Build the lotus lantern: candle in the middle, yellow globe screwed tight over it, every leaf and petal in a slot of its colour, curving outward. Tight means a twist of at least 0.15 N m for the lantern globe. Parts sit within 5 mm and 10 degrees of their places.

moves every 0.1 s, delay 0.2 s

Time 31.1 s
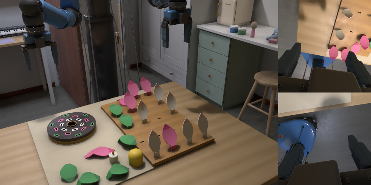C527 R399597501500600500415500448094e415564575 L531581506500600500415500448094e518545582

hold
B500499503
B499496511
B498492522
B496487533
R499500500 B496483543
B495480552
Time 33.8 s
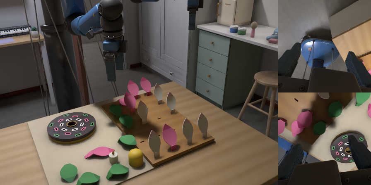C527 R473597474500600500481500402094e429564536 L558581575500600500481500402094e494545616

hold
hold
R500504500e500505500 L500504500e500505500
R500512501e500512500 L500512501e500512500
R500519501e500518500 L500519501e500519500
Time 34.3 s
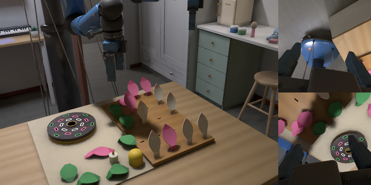C527 R473597474500600500481500402094e429564536 L558581575500600500481500402094e494545616

R500524500e499521501 L500524500e499521501
R500525500e499521501 L500525500e499522501
R500522500e500521500 L500522500e500521500
R500520500e500521500 L500520500e500521500
R500520500e500521500 L499520500e500521500
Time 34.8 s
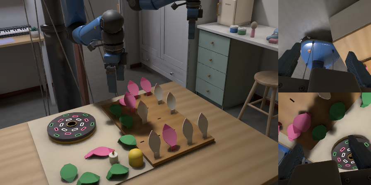C527 R473610474500600500481500402094e429573536 L558593575500600500481500402094e493555617

R500519500e500521499 L499519500e500521500
R500513500e501520498 L500514500e501519499
R500505500
hold
hold
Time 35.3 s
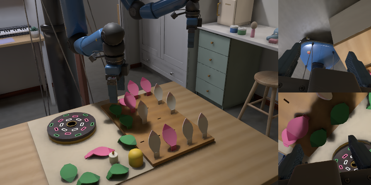C527 R473619474500600500481500402094e429585536 L558602575500600500481500402094e493566616

hold
hold
R499501493500502500460
R499502485500504500460
R499503473500508500460
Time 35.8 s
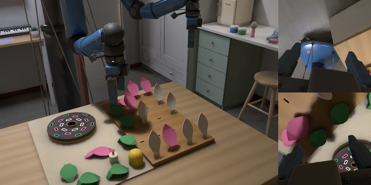C527 R473619474500600500480500402094e429585536 L558602575500600500481500402094e494567616

R499505463500513500500
R499507453500519500500
R499508445500525500500
R499507442499528500500
R498507443499529500462
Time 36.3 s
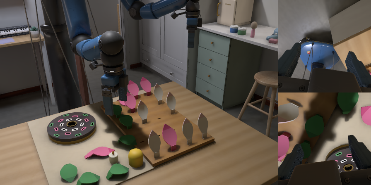C527 R473622454500600501456501410093e435584524 L558602575500600500481500402094e494567616

R497507444499528500500
R496507446499525500500
R496507452499520500500
R497507462499514500500
R498507476499508500500
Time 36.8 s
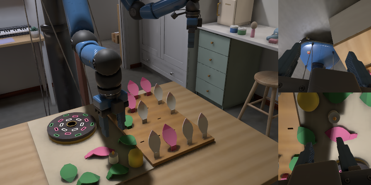C527 R473626424500600500418501443048e443574500 L558602575500600500481500402094e494567616

R499507489
R500504497500501500500
R500501500
R500500500
hold
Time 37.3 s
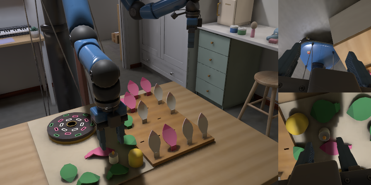C527 R472629414500600501412500452048e445567489 L558602575500600500481500402094e494567616

hold
R500503500
R500506500
R500511499
R501516499499499500500
R501518499
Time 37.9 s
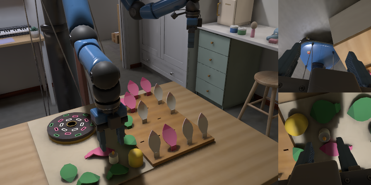C527 R472631414500600500412500452048e445567489 L558602575500600500481500402094e494567616

R500517499
R500513499
R500508500500500500493
R500503501
hold
